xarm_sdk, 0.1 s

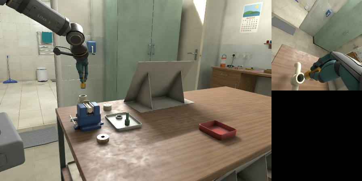R 458 91 187, 0 0 -100, 71 70 0, 3, tips 12 32 105, 20 46 106, 5 49 105. Base. Camera 92 -649 350, 66 71 -25, 74 -68 4
arm.set_servo_cartesian([457.9, 91.2, 187.3, -179.8, -0.1, 134.7])
arm.set_gripper_position(32)
arm.move_thumb(11.9, 31.8, 104.7)
arm.move_index(20.5, 46.3, 105.9)
arm.move_middle(5.2, 48.6, 105.2)
base.move(0.0, 0.0, 0.0)

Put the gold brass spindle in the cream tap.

arm.set_servo_cartesian([457.1, 91.7, 181.7, -179.8, -0.1, 134.7])
arm.set_gripper_position(0)
arm.move_thumb(14.0, 43.5, 100.6)
arm.move_index(19.2, 39.3, 103.3)
arm.move_middle(5.1, 43.6, 103.0)
